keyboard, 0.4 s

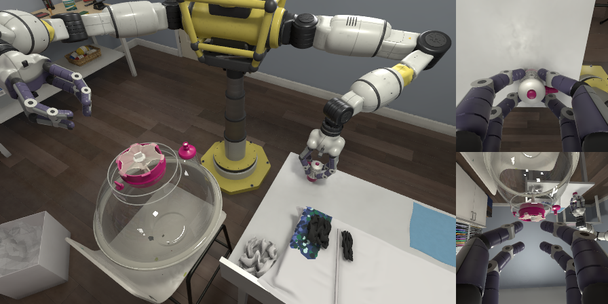R -473 459 595, 77 50 -40, 46 0 89, 40, tips 29 -33 234, 29 33 234, -29 32 234, -29 -33 235. L 407 957 754, -5 100 -7, -86 0 51, 27, tips 31 25 235, 29 -28 234, -29 -20 234, -29 18 234. Camera 1655, -2 74 68, 100 2 0

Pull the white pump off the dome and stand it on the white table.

L> z50 thumb 0 29 0 index 0 -28 0 middle 0 -34 0 ring 0 37 1
